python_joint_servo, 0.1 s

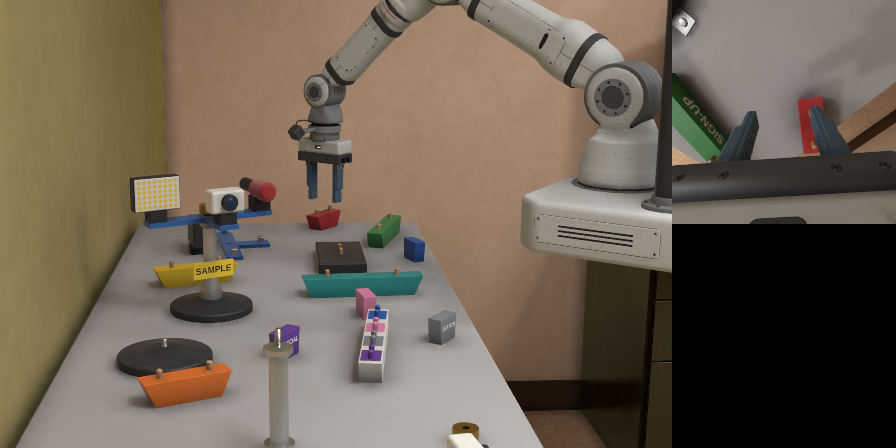R joints 1 55 79 0 46 -87, 702 -7 84, 0 1 -100, 100 -7 0, 54. Torso joints 548. Base. Camera -553 1827 533, 54 -81 -22, -83 -56 0
arm.servo_j([0.013, 0.960, 1.373, 0.008, 0.811, -1.522])
arm.gripper.move(0.054)
torso.move(0.548)
base.move(0.000, 0.000, 0.000)

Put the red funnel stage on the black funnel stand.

arm.servo_j([0.039, 1.004, 1.300, 0.007, 0.841, -1.573])
